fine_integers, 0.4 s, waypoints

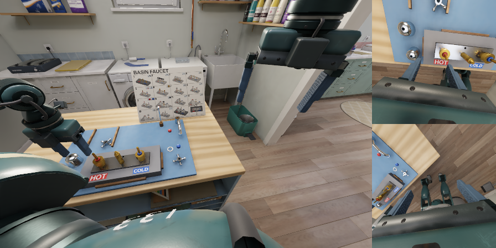R 388 -66 358, 0 0 -100, 0 -100 0, 110. L 224 453 154, 0 -1 -100, 38 -92 1, 63. Base. Camera 109 28 492, 71 25 -66, 33 -94 0
38754,-6592,35773,-31409,-13,0,11000,22418,45254,15362,30741,6113,-35,6329,0,0,0

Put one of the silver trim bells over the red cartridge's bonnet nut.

38752,-6594,35742,-31409,-12,-3,11000,19211,48694,14179,26640,16593,1,6329,9,0,-2
